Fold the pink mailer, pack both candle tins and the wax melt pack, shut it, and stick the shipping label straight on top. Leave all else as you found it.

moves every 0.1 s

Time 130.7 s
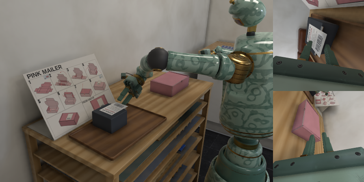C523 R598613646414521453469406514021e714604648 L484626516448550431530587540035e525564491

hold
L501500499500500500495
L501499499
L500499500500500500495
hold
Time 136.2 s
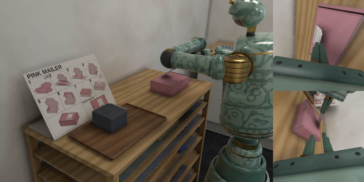C523 R599613646414521453469406514021e714604648 L561615617449578535564562455000e543577542

L508514494
L507515494500500499500e501511500
L507516495e501513499
L506515496
L505514497
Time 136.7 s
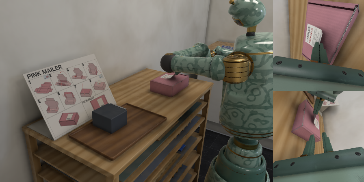C523 R598613646414521453469406514021e714604648 L564623615449579535565562455000e544582542

L503513497
L502507498
hold
hold
L501500499500500500516
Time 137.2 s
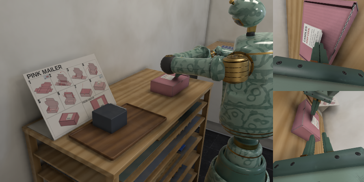C523 R598613646414521453469406514021e714604648 L565626614449579535565562455003e544584542

hold
hold
hold
L501497499
L504492496
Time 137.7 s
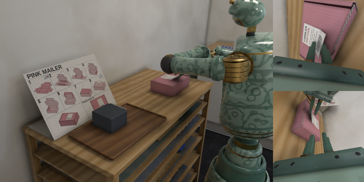C523 R598613646414521453469406514021e714604648 L565625614449579535565562455016e544584542

L509487493
L513485490
L510489493496499499500
L501498500491497497500
L493503505488495495500
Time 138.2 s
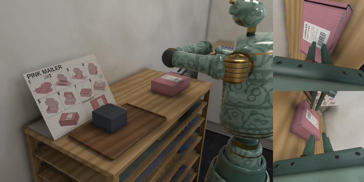C523 R599613646414521453469406514021e714604648 L569621612451583527568556452016e545576544

L491504506487495494500
L492504505487496495500
L493504505487496495500
L486503510490496496500e511504510
L475503518
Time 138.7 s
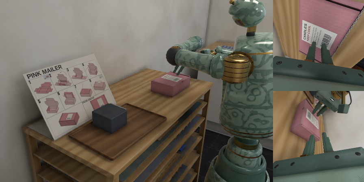C523 R599613646414521453469406514021e714604648 L562623617458591504576537447016e551575550

L469505523
L467505524
L475507518
L488511508
L499507500
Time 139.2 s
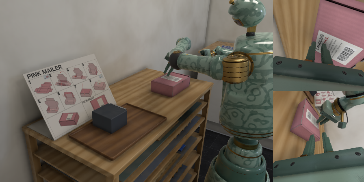C523 R598613646414522453469406514021e714604648 L550628625459591503577537447016e555582553

L504496496
L511492492
L518496487
L517503487
L508509493
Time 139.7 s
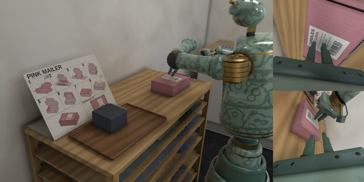C523 R599613646414521453469406514021e714604648 L557627620458591505576538447016e552581551

L504506497
L505495496
L510490493
L517496488
L515503488499500500500
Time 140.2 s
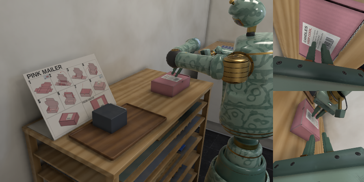C523 R599613646414521453469406514021e714604648 L562626616458591505576538447016e551579550

L507509494e500507500
L504506497
L505495496
L505490496
L503494498
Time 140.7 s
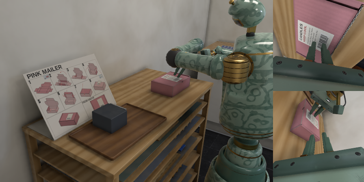C523 R599613646414521453469406514021e714604649 L565626614458591504576538447016e551578550

hold
hold
L500500499
R500499499500500500540 L499491496500500500540
R500499500500500500540 L496476492500501500540
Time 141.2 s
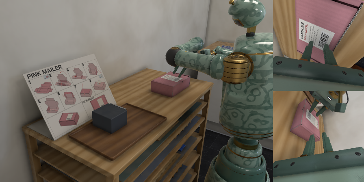C523 R598613646414521453469406514036e714604649 L564623614458591504576537447046e551576550

R500499500500500500540 L491470485500504498540
R501500499500500500529 L486476475500509496523e474493472
R500500499 L482484469500513495500
L481489466500515494500
L481491466500515494500
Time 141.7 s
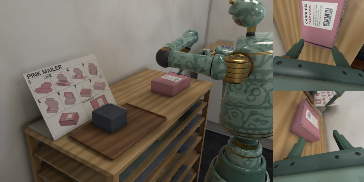C523 R598613646414521453469406514080e714604648 L556612599468594513566532432079e537573534

L481492466500515494500e477517457
L482492466500515494500
L482492466500515494500
L481491466500515494500
L481492465500516494500e492516458
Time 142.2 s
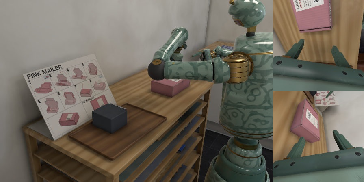C523 R598613646414521453469406514080e714604648 L545607580484596522547527416079e527581510

L486494473500512495500
L493497487500505498500
hold
hold
hold
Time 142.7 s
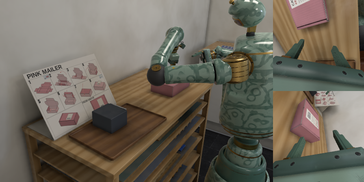C523 R598613646414521453469406515080e714604648 L542606575489597524541526413079e526584501

hold
hold
L501500500
hold
hold
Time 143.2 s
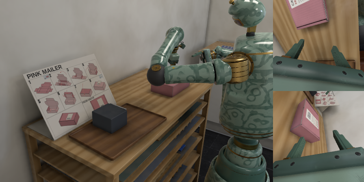C523 R598613646414521453469406514080e714604649 L542606575489597524541526413079e526584502

hold
hold
hold
hold
hold
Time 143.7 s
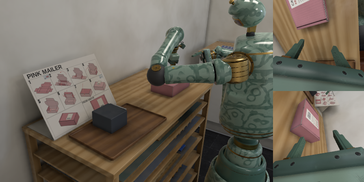C523 R598613646414521453469406514080e714604649 L542606575489597524541526413079e526584502

done
